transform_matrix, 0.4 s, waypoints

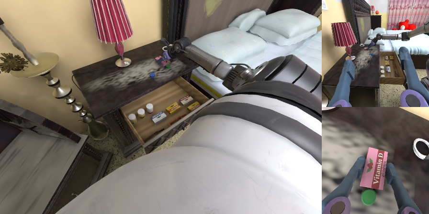R 591 -578 180, 71 -5 -71, -6 -100 1, 45. L 546 70 458, -10 -99 -7, -97 8 23, 100. Camera 91 -52 648, 41 -42 -81, -72 -70 0
right matrix: 0.705 -0.062 0.706 0.591 -0.040 -0.998 -0.048 -0.578 0.708 0.006 -0.706 0.180; gripper: 0.045
left matrix: 0.227 -0.969 -0.096 0.546 -0.090 0.077 -0.993 0.070 0.970 0.234 -0.070 0.458; gripper: 0.100

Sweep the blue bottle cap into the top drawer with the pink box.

right matrix: 0.706 -0.062 0.706 0.528 -0.040 -0.998 -0.047 -0.575 0.707 0.005 -0.707 0.179; gripper: 0.044
